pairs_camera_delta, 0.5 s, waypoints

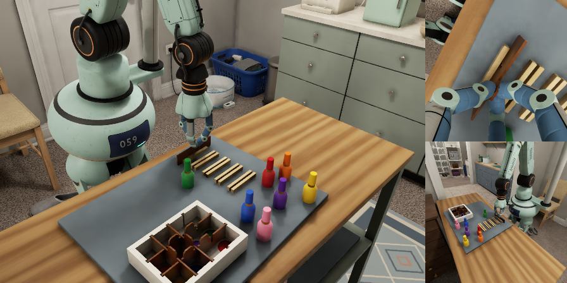R -47 0 950, -1 84 55, 73 38 -56, 0, tips 0 -9 146, 5 4 145, -5 4 146. Base. Camera 586, 1 -83 -55

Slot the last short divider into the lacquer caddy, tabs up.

position x=+1 y=-33 z=-27 rotation rx=-0.1 ry=+0.0 rz=+0.0 grip=+43 thumb thumb_x=+0 thumb_y=+30 thumb_z=-22 index index_x=-34 index_y=-21 index_z=-36 middle middle_x=+34 middle_y=-21 middle_z=-37 | base forward=+0 left=+0 turn_left=+0.0
